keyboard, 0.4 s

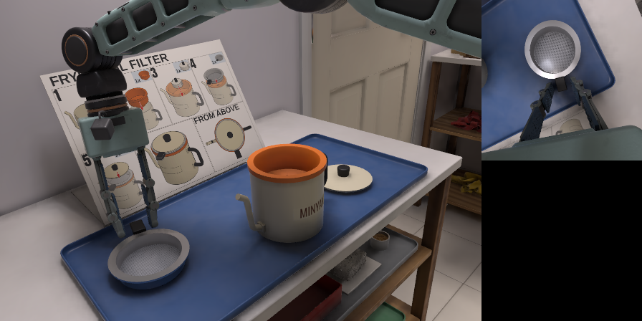R -208 357 544, 9 97 -21, -89 -1 -45, 42. Camera 1221, -3 43 90, 100 8 0

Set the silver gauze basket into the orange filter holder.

> f1 x41
